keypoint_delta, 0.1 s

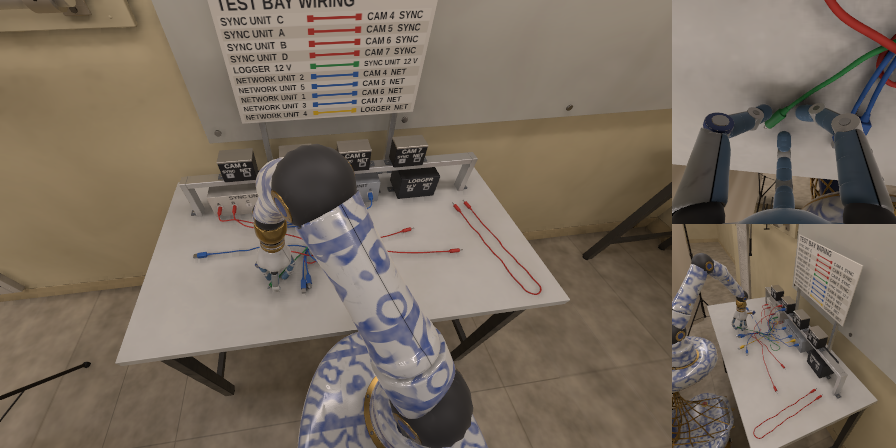R -169 706 386, -8 99 -11, 93 3 -38, 32, tips 0 -24 147, 20 12 146, -21 12 147. Base. Head -8 50. Camera 1524, 0 77 64, 100 0 0

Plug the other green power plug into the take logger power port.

R500502500508501497491500504t500506500i496497500m505497500 B500500500
